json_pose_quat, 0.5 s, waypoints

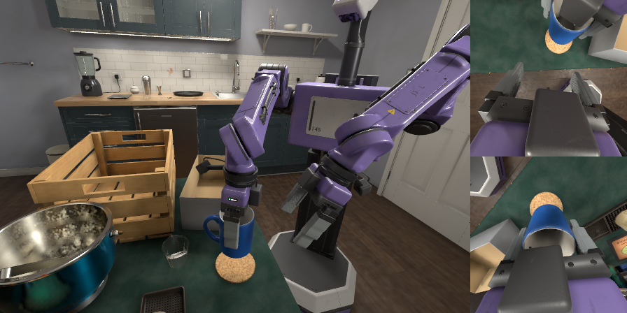R 650 -103 885, 0 -1 -100, 96 28 0, 80. L 604 11 923, 26 -39 -89, -84 -55 0, 94. Camera 986 85 1225, -79 -47 -39, -52 85 3
{"right": {"position": [0.650, -0.103, 0.885], "rotation": [0.006, 0.601, 0.799, -0.004], "gripper": 0.080}, "left": {"position": [0.604, 0.011, 0.923], "rotation": [0.114, 0.855, -0.461, 0.211], "gripper": 0.094}}

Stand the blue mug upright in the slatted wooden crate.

{"right": {"position": [0.630, -0.216, 1.023], "rotation": [0.004, 0.557, 0.830, -0.007], "gripper": 0.070}}
